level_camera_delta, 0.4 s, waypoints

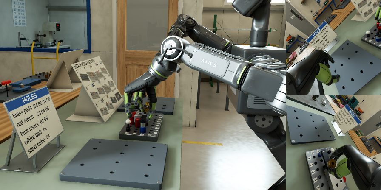R 18 310 1116, 0 100 0, -85 0 -52, 24, tips 13 27 124, 24 65 125, 6 67 125, -10 43 56, -22 42 51. L -6 243 796, 0 100 0, 95 0 -32, 28, tips 15 -17 124, 15 -77 125, 6 -43 75, -10 -40 66, -22 -39 60. Base. Camera 399, 0 22 97, 100 -2 0

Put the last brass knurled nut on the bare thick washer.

R498501499500595500485t505513497i499495499m500492497r500500500l501499500 L500500500500500500500t500500500i500499500m500500500r500500500l500500500 B500500500
